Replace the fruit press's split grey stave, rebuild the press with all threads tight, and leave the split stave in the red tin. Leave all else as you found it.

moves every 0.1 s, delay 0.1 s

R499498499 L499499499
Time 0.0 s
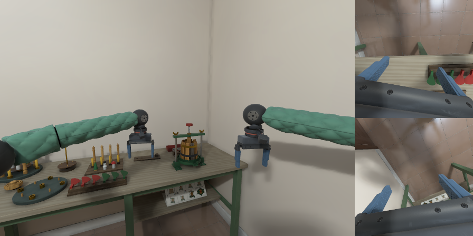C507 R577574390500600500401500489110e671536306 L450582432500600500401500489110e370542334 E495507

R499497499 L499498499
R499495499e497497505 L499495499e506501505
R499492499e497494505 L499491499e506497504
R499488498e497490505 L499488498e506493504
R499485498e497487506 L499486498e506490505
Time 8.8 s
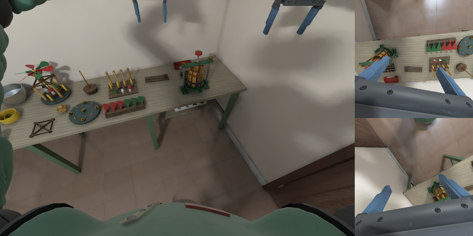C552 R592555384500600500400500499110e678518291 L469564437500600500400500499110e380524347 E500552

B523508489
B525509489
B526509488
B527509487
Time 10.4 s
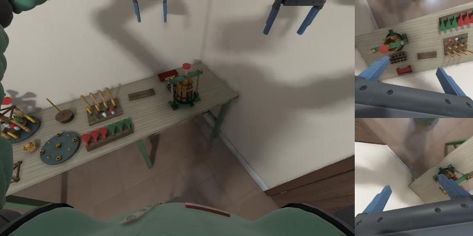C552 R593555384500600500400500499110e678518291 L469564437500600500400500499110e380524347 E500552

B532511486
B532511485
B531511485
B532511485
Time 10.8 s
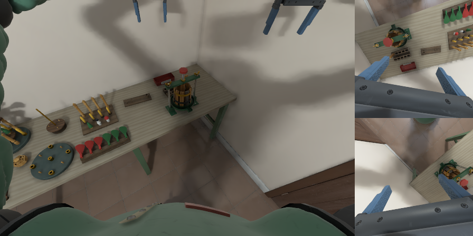C552 R592555384500600500400500499110e678518291 L469564437500600500400500499110e380524347 E500552

B531511485
B531511485
B530511486
B530511486
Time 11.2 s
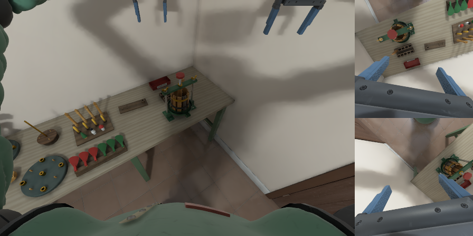C552 R593555384500600500400500499110e678518291 L469564437500600500400500499110e380524347 E500552

B529510487
B529510487
B529510487
B528510486
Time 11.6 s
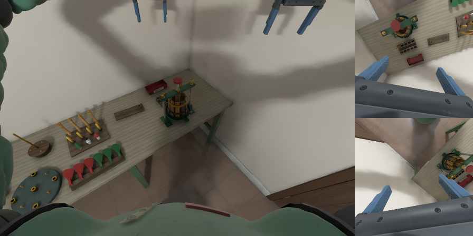C552 R593555384500600500400500499110e678518291 L469564437500600500400500499110e380524346 E500552

B527510487
B526509488
B526509488
B525509488
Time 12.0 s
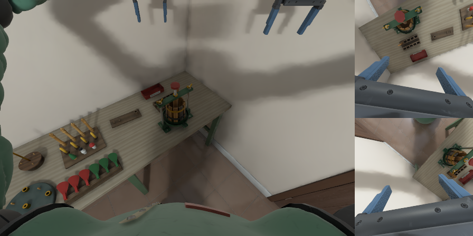C552 R593555384500600500400500499110e678518291 L469564437500600500400500499110e380524346 E500552

B524509489
B523508489
B522507490
B521507491
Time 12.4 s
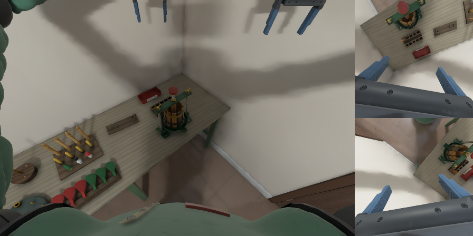C552 R593555384500600500400500499110e678518291 L469564437500600500400500499110e380524346 E500552

B520507491
B518507491
B517506492
B516506492
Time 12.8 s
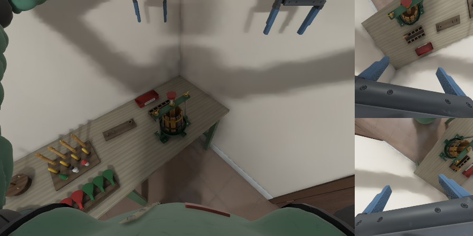C552 R593555384500600500400500499110e678518291 L469564437500600500400500499110e380524346 E500552

B516506492
B514505493
B513504494
B511504495
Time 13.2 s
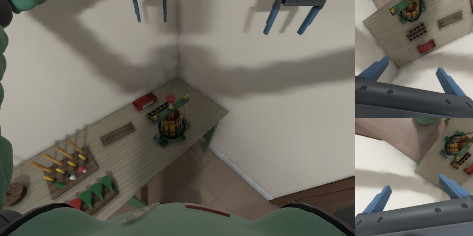C552 R593555384500600500400500499110e678518291 L469564437500600500400500499110e380524347 E500552

B511504495
B509503496
B507503497
B506502497
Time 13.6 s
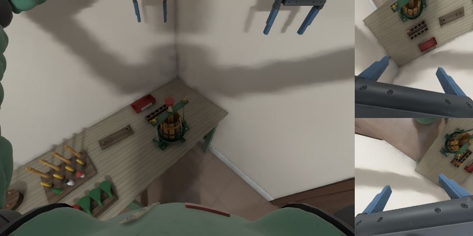C552 R593555384500600500400500499110e678518291 L469564437500600500400500499110e380523346 E500552

B505502497
B503501498
B502501499
hold
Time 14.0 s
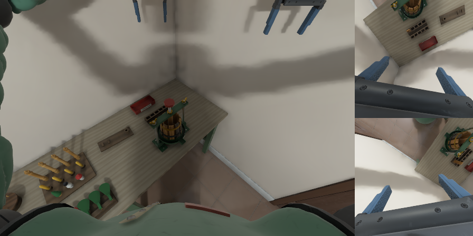C552 R593555384500600500400500499110e678518291 L469564437500600500400500499110e380524346 E500552

hold
hold
R488508500500498500495 L498507488500498500495
R476520502500496500484 L498518476500496500484
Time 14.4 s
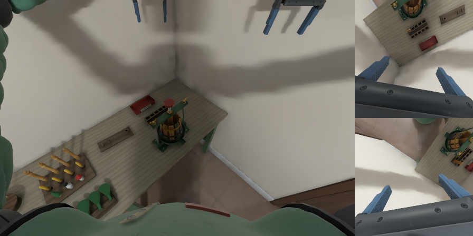C552 R592555384500600500400500499110e678518291 L469564437500600500400500499110e380524346 E500552

R462532504500493500500 L496529465500493500500
R455537505500491500486e479502536 L496534459500491500486e481516493
R452541505500489500500e476503539 L496537455500489499500e480516491
R452540505501488500485e475505540 L497537453500487499485e481517491
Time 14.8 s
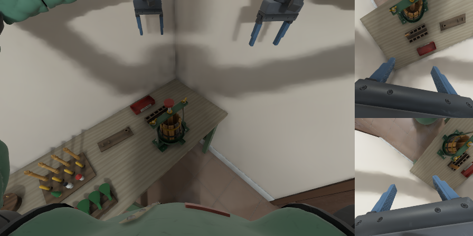C552 R579568386500600499401500489080e672519301 L469575424499600500401499489080e371528343 E500552

R453542504501487500500e473509541 L498537451499486500500
R453542505500486500485e470511543 L499537451499486500484
R454541505500486500500e467513543 L498537453500486499500
R451542506500485501485e464514544 L498538452500486499485
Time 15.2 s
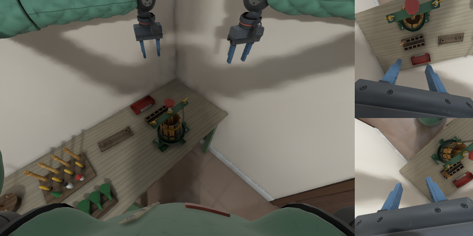C552 R560586388501600500404500471050e663521315 L469591405500600500405500470049e362534337 E500552

R452540506501486501500e462514542 L497538454499486500500
R451542505501486500486 L497538453499485500486
R452541505500486500500 L497537453500486500500
R454541505500487500490 L497536454500487500490
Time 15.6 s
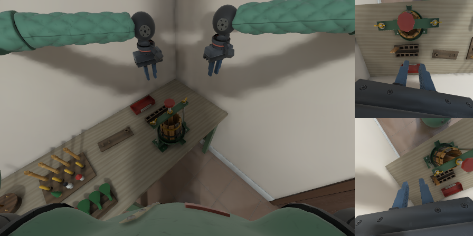C552 R539605391500600500413500451020e649526331 L469609385500600500413500450020e354542332 E500552

R457538505501489500500e460520533 L499533458500489500500e492518496
R461534504501491501497e462519529 L499529463500491500500e495516495
R467528503501492501500e466519524 L500525467500493500500e495515498
R472526502500493501495e469520521 L500522471499494500491e497515499
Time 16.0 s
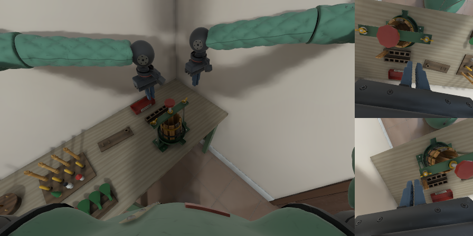C552 R521621393500600500422500437005e633533344 L468623367500600501423500436009e350548328 E500552

R478520502500495500500 L500517477499495500500e499513499
R483515502501497500500e485512510 L501513482500497500500e499510499
R489509501 L501508487500498500500
R493504500500499500500 L501504491
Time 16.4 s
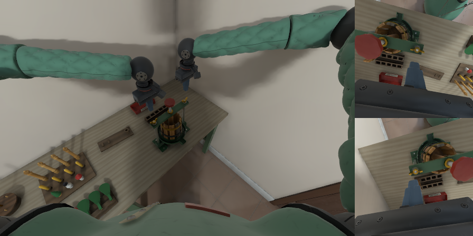C552 R510631394500600500428500431000e623538351 L468631357500600500428500431000e348552327 E500552

R497502499
R500500499
hold
hold
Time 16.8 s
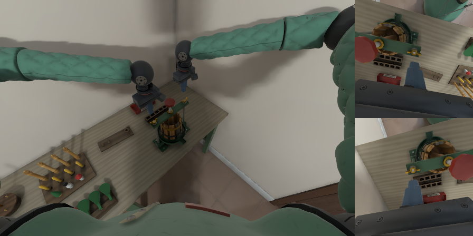C552 R508632395500600500428500430000e621539352 L468633355500600500428500430000e348553327 E500552

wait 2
R502498498 L502498498
hold
R502498498 L502498498
hold
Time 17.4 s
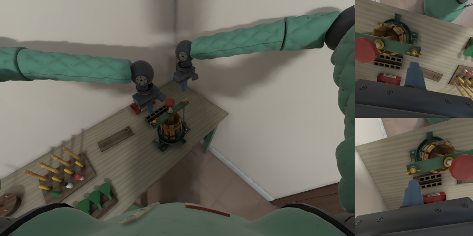C552 R508632394500600500428500430000e621539352 L468632355500600500428500430000e348553327 E500552

hold
R505506497 L505506497
R510515495 L510515496
R515525494 L515525494
R517529493e507519498 L517529494
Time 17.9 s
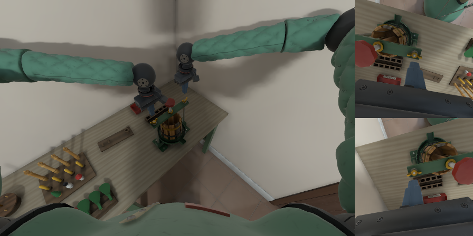C552 R510635394500600500428500430000e623541351 L470636355500600500428500430000e350555329 E500552

R516527493e506516498 L516527493
R512520495e501512500 L512520496
R506510502 L506511502
R501501510 L501502510
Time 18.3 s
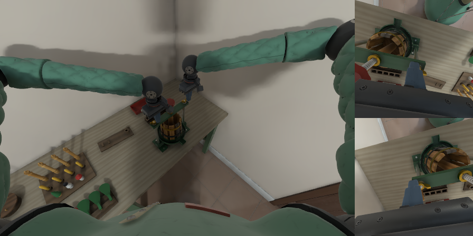C552 R516647391500600500428500430000e626546349 L476647353500600500428499430000e355562333 E500552

R495498514 L496498514
R490498515 L491498515
R482498513 L482498513e490497492
R476499507 L475499507501500500500e484495487
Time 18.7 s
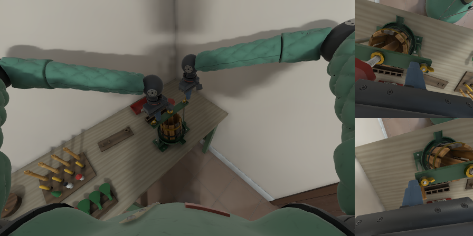C552 R514648397500600500429500430000e623548352 L474648358500600499428500430000e355563333 E500552

R473499494 L473499495
R476499481 L475498482
R487497471 L488497471
R501497467e504499498 L502498467
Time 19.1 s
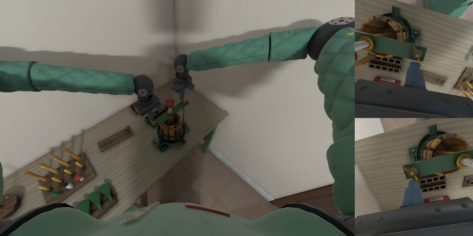C552 R505649395501600500428500430000e616548354 L465649357500600500428500430000e347561324 E500552

R519498474 L519498474
R530499486 L530498485e524503522
R532499502 L533499502
R526499517 L527499517
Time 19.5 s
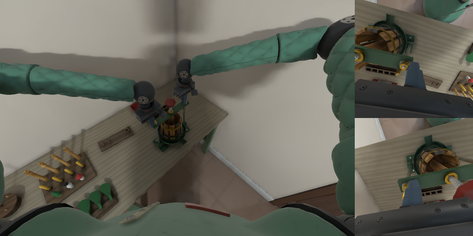C552 R511648386500600500428501430000e624547352 L471648347500600501428501430000e351563328 E500552

R513499527 L513499526
R498498529 L498498529
R482498522 L481498523
R471498511e470504515 L471499512e481497485
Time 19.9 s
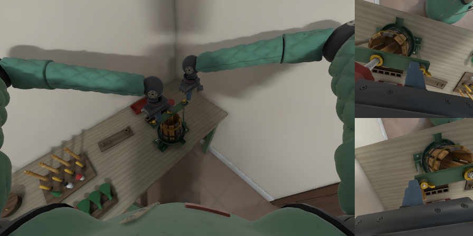C552 R515648396500600500428500430000e624548351 L475648357500600500428500430000e355563333 E500552

R468498496e471503514 L469499496e477497481
R474497482e480503509 L474498481e480497482
R488498471e493503503 L488498472
R503498468 L504498469
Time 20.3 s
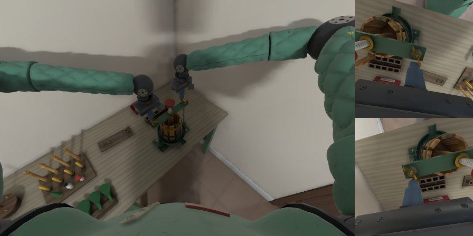C552 R505648395501600500428500430000e616547354 L465648356500600500428500430000e347561324 E500552

R520499475 L520498475
R530498486 L530498485
R532499501 L532499501e526504523
R526499516 L526499516e524501520
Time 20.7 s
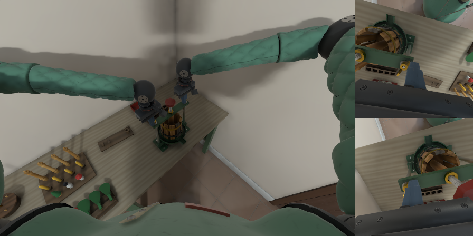C552 R511647386500600500428500430000e624546352 L471647347500600501428500430000e351562328 E500552

R513499527 L513499527e514500512
R498499530 L498499530e503499503
R481498523 L482498523e491498493
R471497512 L471498512e482498485
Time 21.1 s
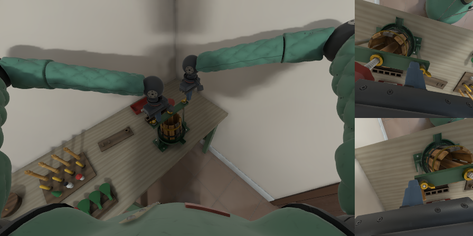C552 R515648396500600500428500430000e624547351 L475648357500600500428500430000e355562333 E500552

R469498496 L469498496e478499481
R475498481 L474498481e479500481
R488498471 L488498472e487503488
R503498467 L503498468e498505498
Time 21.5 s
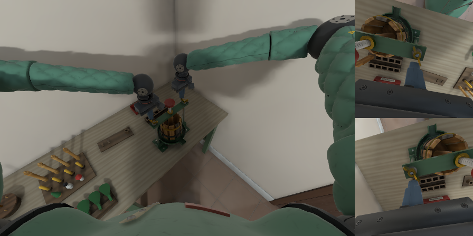C552 R505648395501600500428500430000e616547354 L465648356500600500428501430000e347561324 E500552

R519499475 L520498475e512505512
R530499486 L530499486e522505521
R532499502 L532499501e527503524
R527499516 L527499516
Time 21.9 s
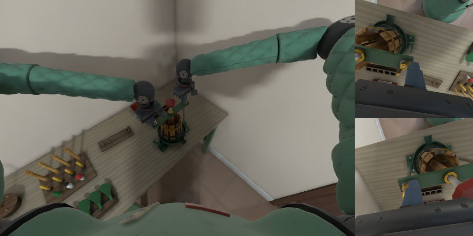C552 R510648386500600500428500430000e624546352 L471648348500600501428501430000e351563328 E500552

R513498527 L513498526
R498498529 L498499529
R482498524e473503514 L481499523
R471498512 L471498512
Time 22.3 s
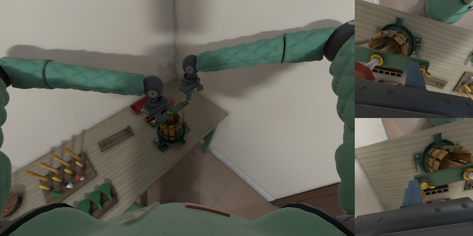C552 R515648396500600500428500430000e624547351 L475648357500600500428500430000e355563333 E500552

R468497496 L468498497e478497481
R474497482 L474498482e480496482
R488498472 L488498472
R503499467 L503498467
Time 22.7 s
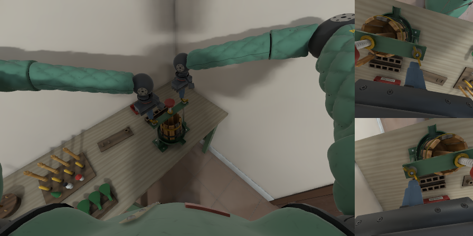C552 R505647396501600500428500430000e616546354 L465648357500600500428500430000e347561324 E500552

R519499473 L520499473
R530499486 L531499486
R532499502 L532499502e527503524
R527499516 L526499516
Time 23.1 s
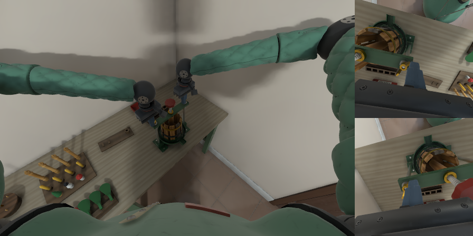C552 R511647386500600500428500430000e624547352 L471648348500600501428501430000e351563328 E500552

R515499523e498502501 L514498523
R503498524e489502506 L503498524
R494497518 L495498518
R491497510 L492498510
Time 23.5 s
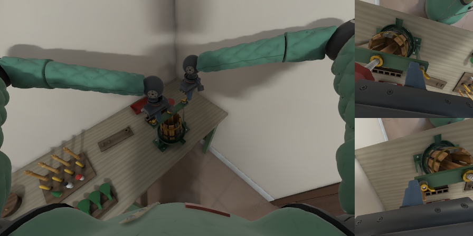C552 R516647395500600500428500430000e625546350 L476647356500600500428500430000e355562333 E500552

R495498503 L494499504
R499498500
hold
hold
